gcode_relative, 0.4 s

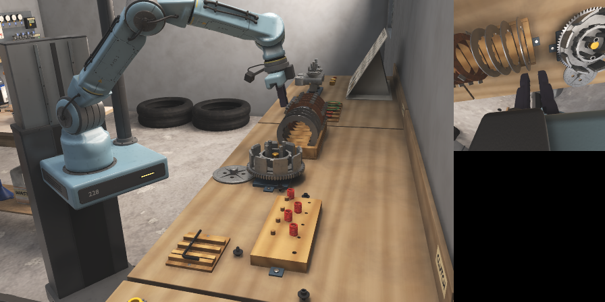R 514 415 169, 18 12 -98, 53 -85 0, 14. Base. Camera 1305 -438 460, -73 59 -35, 64 77 -5

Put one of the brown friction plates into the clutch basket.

G91 G1 X-50.9 Y75.6 Z6.5 A3.8 B-5.5 C-0.2 S13.7
